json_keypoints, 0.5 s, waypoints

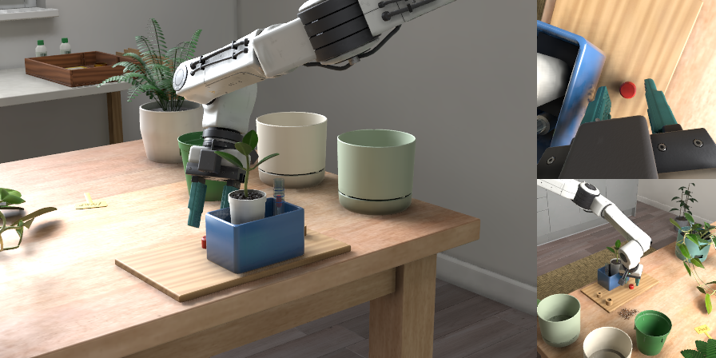R 827 246 55, -16 39 -91, 92 39 0, 46. Camera -249 1175 532, 68 -68 -27, -71 -71 -1
{"arm": {"points": [846.3, 198.7, 163.5, 796.6, 232.9, 54.7, 857.0, 258.3, 54.9]}}

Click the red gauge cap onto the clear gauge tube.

{"arm": {"points": [843.4, 202.6, 140.0, 815.1, 246.1, 31.4, 833.6, 253.6, 31.4]}}
